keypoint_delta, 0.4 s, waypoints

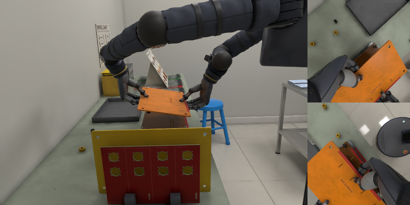R 107 297 972, -92 40 -2, 37 88 28, 0, tips 19 41 123, 23 56 125, 9 52 125, -12 50 121, -27 52 109. L -51 269 973, 86 51 5, 51 -83 -24, 0, tips 16 -42 123, 22 -55 126, 6 -52 125, -13 -49 122, -28 -50 109. Base. Camera 448, -1 29 96, 100 5 0

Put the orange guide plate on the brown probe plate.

R493495494518539506524536507t500537477i496479489m497486491r501494497l500500500 L498541496504493506500500508t498463478i497526486m499513493r501506497l502502499 B500500500
